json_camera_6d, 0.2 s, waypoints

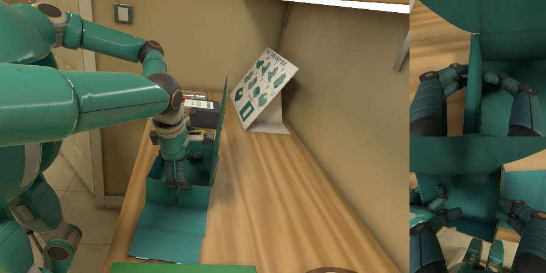R -53 76 654, 10 64 76, -5 77 -64, 59, tips 0 -35 133, 12 43 140, -12 39 138. L -10 52 856, 66 65 38, -10 58 -81, 11, tips 0 17 129, 12 -12 132, -12 -9 131. Base. Camera 466, 11 -88 -46
{"right": {"position": [-0.053, 0.076, 0.654], "rotation": [0.994, -0.022, -0.106, -0.051, 0.770, -0.636], "gripper": 0.059, "thumb": [0.000, -0.035, 0.133], "index": [0.012, 0.043, 0.140], "middle": [-0.012, 0.039, 0.138]}, "left": {"position": [-0.010, 0.052, 0.856], "rotation": [0.746, -0.497, -0.444, -0.098, 0.577, -0.811], "gripper": 0.011, "thumb": [0.000, 0.017, 0.129], "index": [0.012, -0.012, 0.132], "middle": [-0.012, -0.009, 0.131]}, "base": [0.000, 0.000, 0.000]}

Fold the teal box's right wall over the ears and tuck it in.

{"right": {"position": [-0.056, 0.088, 0.612], "rotation": [0.991, -0.034, -0.129, -0.053, 0.788, -0.614], "gripper": 0.069, "thumb": [0.000, -0.043, 0.143], "index": [0.012, 0.043, 0.145], "middle": [-0.012, 0.043, 0.145]}, "left": {"position": [-0.009, 0.057, 0.858], "rotation": [0.738, -0.552, -0.388, -0.085, 0.495, -0.865], "gripper": 0.017, "thumb": [0.000, 0.020, 0.130], "index": [0.012, -0.013, 0.131], "middle": [-0.012, -0.010, 0.130]}, "base": [0.000, 0.000, 0.000]}
